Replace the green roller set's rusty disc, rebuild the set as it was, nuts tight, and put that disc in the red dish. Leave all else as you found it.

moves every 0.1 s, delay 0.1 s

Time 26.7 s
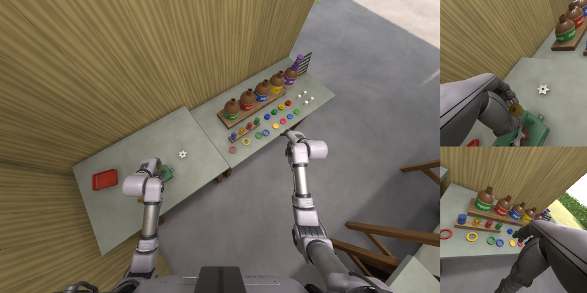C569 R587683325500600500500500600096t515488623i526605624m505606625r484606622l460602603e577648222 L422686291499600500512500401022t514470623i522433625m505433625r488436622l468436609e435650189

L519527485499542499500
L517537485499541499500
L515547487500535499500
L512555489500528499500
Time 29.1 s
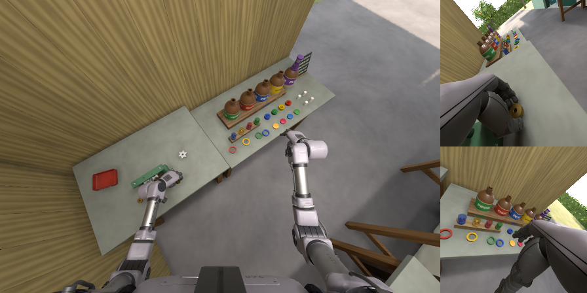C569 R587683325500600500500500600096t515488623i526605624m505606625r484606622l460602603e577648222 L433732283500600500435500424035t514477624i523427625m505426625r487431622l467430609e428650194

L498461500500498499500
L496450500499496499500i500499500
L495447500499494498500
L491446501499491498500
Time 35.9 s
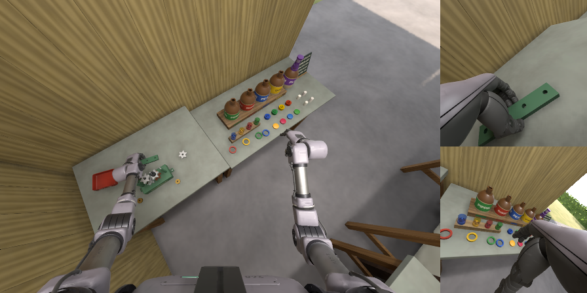C569 R587683325500600500500500600096t515488623i526605624m505606625r484606622l460602603e577648222 L374734316507600506534503406033t515477624i523429625m505429626r487430622l468434609e412643231

L501499500t500501500i500499500m500499500r500498500l500498500
L501493500t500505500i500495500m500495500r500495500l499495500
L501485500t500510500i501491500m500491500r499492500l498489500
L502472496500499501500r499493500l497488500
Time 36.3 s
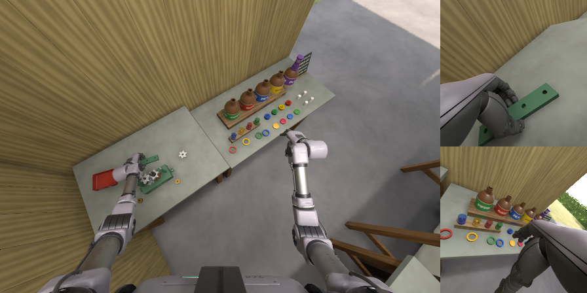C569 R587683325500600500500500600096t515488623i526605624m505606625r484606622l460602603e577648222 L374733315507600506534503406037t515479624i523427625m505427626r487427622l467431609e412643230

L506460490499497501500t500505500i500496500
L512454481499496501500m500499500
L516452475499494501500
L520454470498493502500
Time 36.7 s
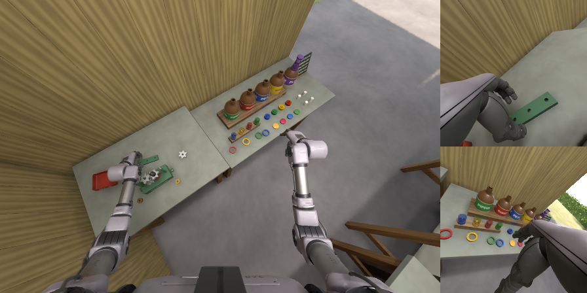C569 R587683325500600500500500600096t515488623i526605624m505606625r484606622l460602603e577648222 L376719312506600505537503407052t515487624i524420625m505419626r486420622l465419609e408645214

L522459467498492501500
L525462463498491501500
L525468461498491501500
L524480463498492501500
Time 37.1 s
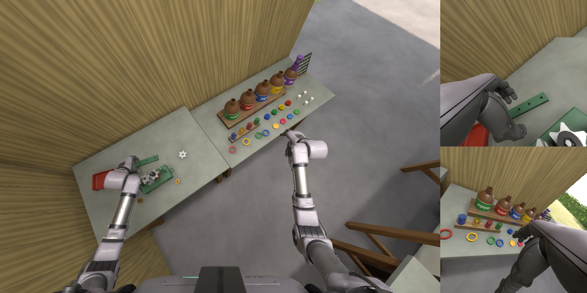C569 R587683325500600500500500600096t515488623i526605624m505606625r484606622l460602603e577648222 L385701298502600504547502412052t515487624i524420625m505419626r486420622l465419609e405643194

L521494468498493501500
L516513477498494501500
L509525488498497500500
L503527496498499500500
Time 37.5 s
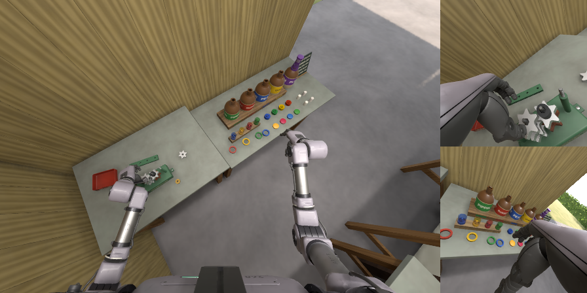C569 R587683325500600500500500600096t515488623i526605624m505606625r484606622l460602603e577648222 L393698285500600502556501417052t515487624i524420625m505419626r486420622l465419609e411643182

L500519499
L500510500
L500504500
hold
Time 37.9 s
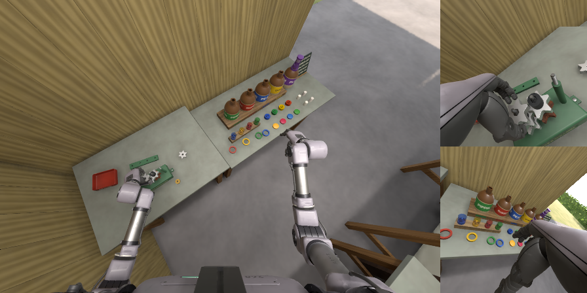C569 R587683325500600500500500600096t515488623i526605624m505606625r484606622l460602603e577648222 L394706284500600500557500418052t515487624i524420625m505419626r486420622l465419609e416645183

hold
Lt500498500i500502500m500502500r500502500l500501500
Lt500494500i500505500m500505500r500505500l501504500
Lm500505500
Li500505500m500506500r500505500l501504500
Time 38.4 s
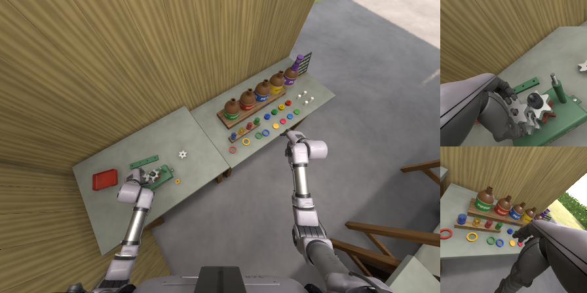C569 R587683325500600500500500600096t515488623i526605624m505606625r484606622l460602603e577648222 L394706284500600500557500418046t515484624i523423626m505423626r487423622l465422609e416645183

Lt500501500i499505500m500506500r500505500l501504500
Lt500498500i500501500m500501500r500505500l501506500
Lt501491499i500503499m500501499
Lt501484498i500505499m500502499
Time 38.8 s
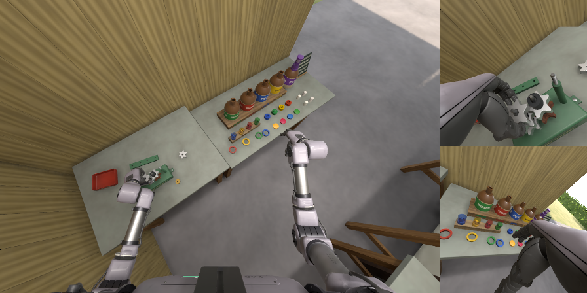C569 R587683325500600500500500600096t515488623i526605624m505606625r484606622l460602603e577648222 L394706284500600500557500418043t515483624i523426626m505426626r487429622l467427609e416645183

L500499500t501484497i500507499m500504499
L500493500t501484497i499508499m500506499r500501500l500501500
L500486501i499509498m500507498r500503500l501503500
L500474501
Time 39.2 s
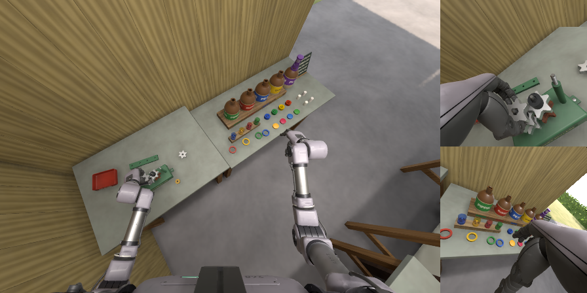C569 R587683325500600500500500600096t515488623i526605624m505606625r484606622l460602603e577648222 L394705284500600500557500418040t515480624i523426625m505424626r487430622l467429609e416644183

L500466500t501487498i499508499
L503466497t502485497
L508476493i499508499
L518493486t502484497
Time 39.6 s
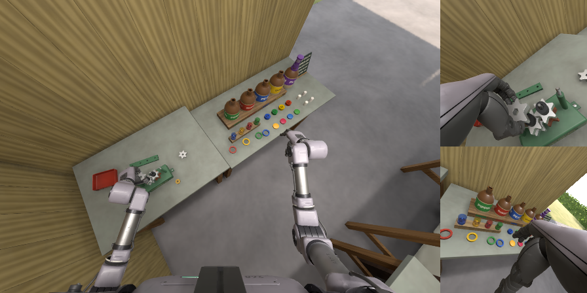C569 R587683325500600500500500600096t515488623i526605624m505606625r484606622l460602603e577648222 L395692283500600500557500418039t515480624i523426626m505425626r487432622l468432609e411642181

L526511478
L532527472
L533536471
L531542474
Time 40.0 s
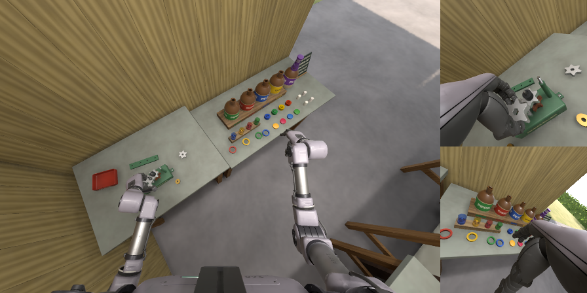C569 R587683325500600500500500600096t515488623i526605624m505606625r484606622l460602603e577648222 L405698274500600500557500418039t515480624i523426626m505425626r487432622l468432609e423643174

L528546477
L523549481
L519550484
L513549489
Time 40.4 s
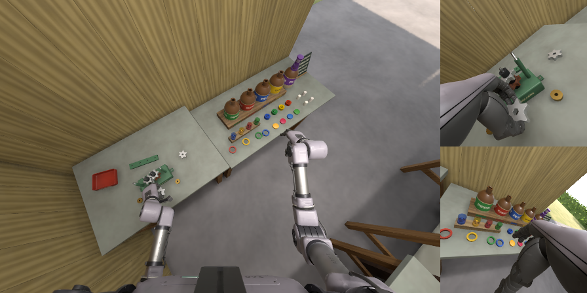C569 R587683325500600500500500600096t515488623i526605624m505606625r484606622l460602603e576648222 L416717265500600500557500418039t515480624i523426626m505425626r487432622l468432609e440643168

L508543493
L503530497
L501519498
L500508500
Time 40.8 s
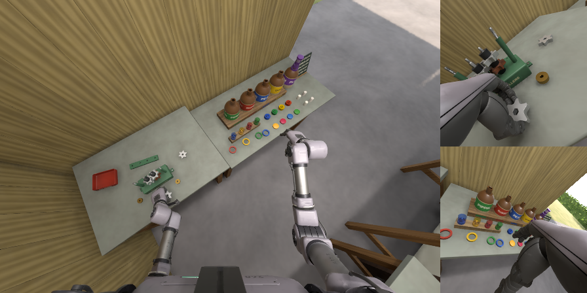C569 R587683325500600500500500600096t515488623i526605624m505606625r484606622l460602603e577648222 L419733262500600500557500418039t515480624i523426626m505425626r487433622l468432609e443645172

hold
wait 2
L499500500t501492499i500504499m500503499
Lt499500500i500501500m500501500
Lt500501500i500499500m500499500r500499500l500499500
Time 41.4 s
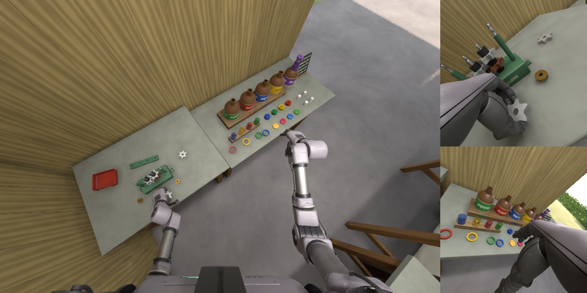C569 R587683325500600500500500600096t515488623i526605624m505606625r484606622l460602603e577648222 L419734262500600500557500418040t515480624i523426625m505425626r487433622l468432609e443645173

Li500499500
Lt501500500i500499500m500499500r500498500l500498500
L500499500t500501500i500498500m500499500r500498500l500498500
L500494500t500505500i501494500m500495500r499494500l499495500
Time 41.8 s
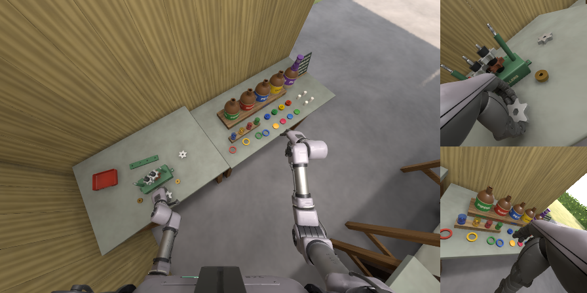C569 R587683325500600500500500600096t515488623i526605624m505606625r484606622l460602603e577648222 L419734262500600500557500418043t515482624i523425626m505423626r487431622l467431609e443645173

L500485500t500506500m500494500r499491500l498491500
L500470501t500504500i500496500m500497500r499490500l498490500
L499457503t500501500i500499500
L496449509m500501500
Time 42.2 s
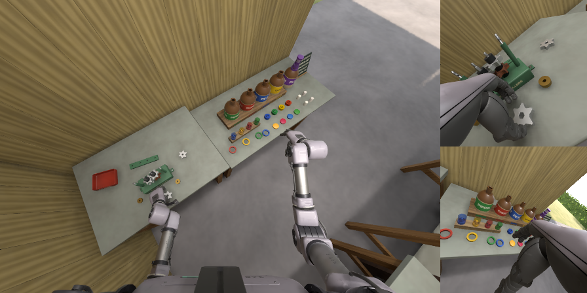C569 R587683325500600500500500600096t515488623i526605624m505606625r484606622l460602603e577648222 L419725263500600500557500418054t515487625i524419626m505418626r486421622l465421610e443644170

L492447515
L487449522
L483454529
L479463538
